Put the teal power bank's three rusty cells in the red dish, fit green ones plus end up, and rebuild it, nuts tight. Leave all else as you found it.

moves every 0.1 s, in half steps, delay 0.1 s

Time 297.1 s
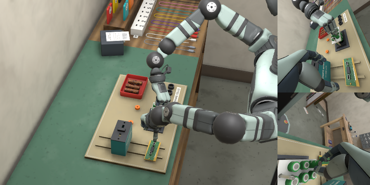C542 R526823583480597486552498415007t513525604i513551605m506538552r492536547e573740642 L516811541501600499537499407060t512497605i520425605m505424605r491466555e567731472

hold
hold
R504498500
R504502500498500499500
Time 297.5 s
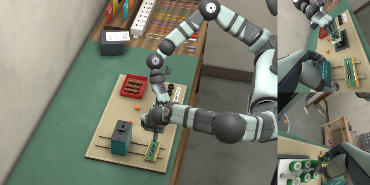C542 R526824583480597486552498415007t513525604i513551605m506538552r492536547e573740642 L516811541501600499537499407060t512497605i520425605m505424605r491466555e567731472

R502504501
R501508503
R503510502
R504510500
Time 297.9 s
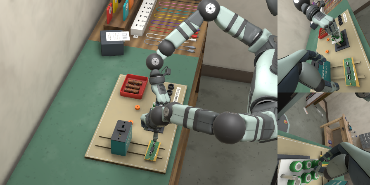C542 R526825583481597485552497415007t513525604i513551605m506538552r492536547e572741642 L516811541501600499537499407060t512497605i520425605m505424605r491466555e567731472

R503510499
R502508501
hold
hold
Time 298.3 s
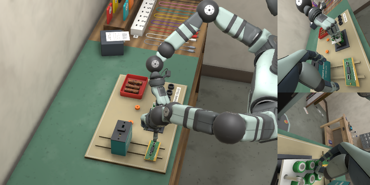C542 R526828583481597485553497415007t513525604i513551605m506538552r492536547e572742642 L516811541501600499537499407060t512497605i520425605m505424605r491466555e567731472

Rt501509498i502491497 L503506502502490501500m500501500
Rt500504499i500496499 L504516505502476501500t501497500i500501500m500502500
Rt500499500i500501500 L506530509500456500500t501493500i500503500m500504500r500500498
L508542514501438503500t500499500i500501500m500501500r500500501e478504519
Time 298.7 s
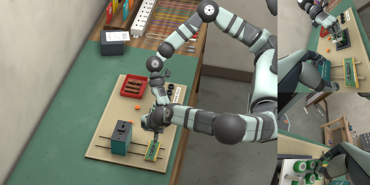C542 R526827583480597485552498415008t513524604i513551605m506538552r492536547e572742642 L517814542500600500548500412058t512496605i520425605m505426605r491466555e567732472

R503488502t500499500i500501500 L508550517501424503500t500502500i500499500m500499500r500500501
R503472502t500499500 L509554515502418501500
R502450504t500498500i500502500 L509548515502424501500i500499500
R503436507i500504500m500500502r500499502 L508536514502436504500
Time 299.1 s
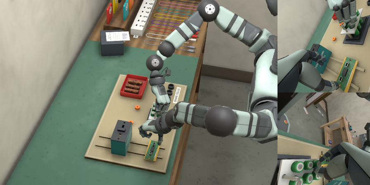C542 R526824583480597485552498415010t513523604i513553605m506538552r492536547e573739642 L518825545499600500587500451058t513496605i520425605m505426605r491466556e558729486

R507446511499504497500t500499500m500497504r500499504 L506528509501456503500
R511466521499512497500m500498506r500498505 L504526505502478501500
R511482535499526494500m500499506r500499505 L502528501502490501500
R514490549499542490500m499500505r500499504 L503528499
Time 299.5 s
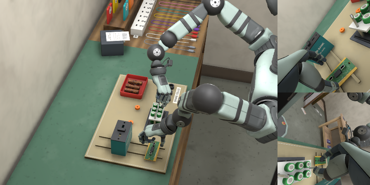C542 R527814586481597486547497412012t512522604i513557606m506536557r492534551e579734647 L519832546498600500597502476058t513496605i520425605m505425605r491466556e553730499

R518494573500558488500m500500502r500500503e548494573 L502518501
R525494591499568487500m500500502
R529494601500574486500
R529494601501576484500
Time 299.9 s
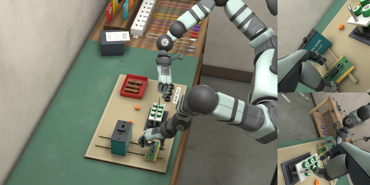C542 R531813603485599493503494400012t512522604i513557606m506536561r492534555e592732664 L518835546497600500597503477058t513496605i520425605m505425605r491466556e551732500

R525494599499576483500m500501501
R524494598498574485500
R522494592500568486500
R520496581500560488500
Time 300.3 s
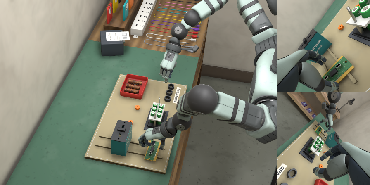C542 R536812625495600498449496414013t512522604i513557606m506537562r492534555e609732675 L519835546497600500597503477058t513496605i520425605m505425605r491466556e551732500

R515496559501544491500
R511498535502528494500
R505498515
R501498503501504498500
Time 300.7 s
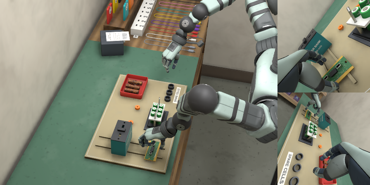C542 R539811636501600499426500433013t512522604i513557606m506537562r492534555e615732678 L519835547497600500597503477058t513496605i520425605m505425605r491466556e551732500

R501498498
hold
hold
hold
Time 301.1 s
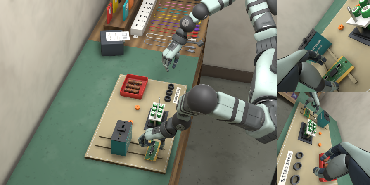C542 R539811637501600499425501433013t512522604i513557606m506537562r492534555e615732678 L519835547497600500597503477058t513496605i520425605m505425605r491466556e551732500

R502500497
R500500496 L502498497
hold
R502498497
hold
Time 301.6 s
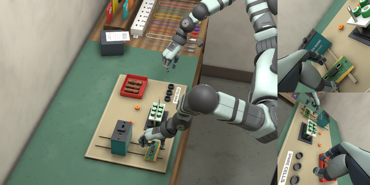C542 R539811636502600499426501433013t512522604i513557606m506537562r492534555e615732678 L519835546497600500597503477058t513496605i520425605m505425605r491466556e551731500

hold
Li500499500m500501500
Lt500504500i498496500m499511497
Lt500508500i496492500m499529483
Lt500508500i495488499m500534468
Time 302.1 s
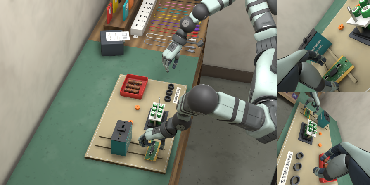C542 R539811636501600499426501433013t512522604i513557606m506537562r492534555e615732678 L519835546497600500597503477058t512498605i519423606m505433604r491466556e551731500

Lt500510499i495492499m501525465
Lm501510477
Lt500505499i498498499
Lm500501495
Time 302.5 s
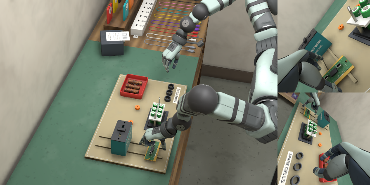C542 R539811636501600499426501433013t512522604i513557606m506537562r492534555e615732678 L519835546497600500597503477058t512509604i513413604m505463567r491466556e551731500

Lm500500496
L501496498t500497501i500503501
L501488498t500494501i500507501
L503474499t500491501i500510501
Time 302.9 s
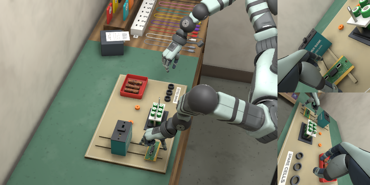C542 R539811636501600499426501433013t512522604i513557606m506537562r492534555e615732678 L518834546497600500597502477055t512507604i513416606m505463563r491466556e552731499

L503458499t500489500i500510500e521478485
R503498499 L503442499t500489500
L503430499t500489500
L502434494498502499500t500489500i500503499
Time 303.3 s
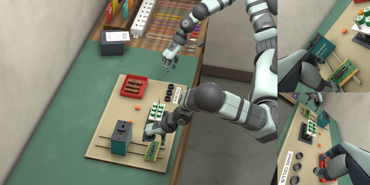C542 R539811636501600499426501433013t512522604i513557606m506537562r492534555e615732678 L519825546497600500597503477038t512496605i513427606m505463562r491466556e559724496

L499448490t500489500i500507500
L496466483499504497500t500490500i500510500
L496484481499504497500t500491500i500511500
L496502481499504497500t500492500i500511500
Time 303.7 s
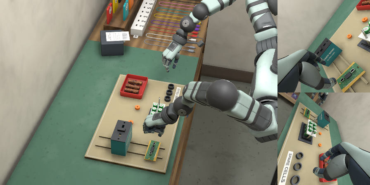C542 R539811636501600499425501433013t512522604i513557606m506537562r492534555e615732678 L518815544499600499597501475022t513483605i513435606m505463562r491466556e564721490

L497514479499506497500t500498499i500505499r500500499
L496530483t501493498i501509498m500500497r500500498
L499550490t500499500i500502500m500500501r501500500
L500562496t500499500i500502500m500500501r500500501
